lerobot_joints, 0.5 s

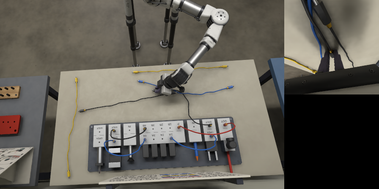R joints -67 84 98 110 75 69 -120, 682 -6 19, -6 -46 -88, 99 -14 1, 13. Torso joints 618. Base. Camera 1089 -66 1110, -33 -3 -94, 5 100 -4
{"j1.pos": -67.4, "j2.pos": 83.9, "j3.pos": 97.9, "j4.pos": 109.7, "j5.pos": 74.6, "j6.pos": 69.1, "j7.pos": -119.6, "grip.pos": 12, "t1.pos": 617.6, "forward.pos": 0.0, "left.pos": 0.0, "turn_left.pos": 0.0}

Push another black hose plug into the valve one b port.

{"j1.pos": -59.4, "j2.pos": 95.5, "j3.pos": 92.1, "j4.pos": 107.0, "j5.pos": 72.2, "j6.pos": 79.6, "j7.pos": -114.3, "grip.pos": 0, "t1.pos": 617.6, "forward.pos": -0.1, "left.pos": 0.0, "turn_left.pos": 0.0}
